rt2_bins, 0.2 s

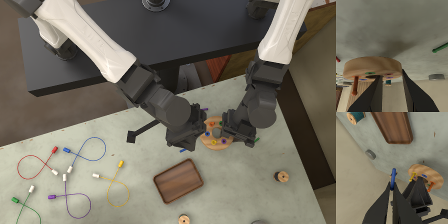R 435 -16 936, 56 56 -61, -82 30 -48, 6. L 422 106 849, 54 -44 -72, 56 83 -9, 37. Camera 490 -92 1686, -21 5 -98, 23 97 1

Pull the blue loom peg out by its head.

0 140 110 101 98 113 129 249 130 129 114 141 121 131 164
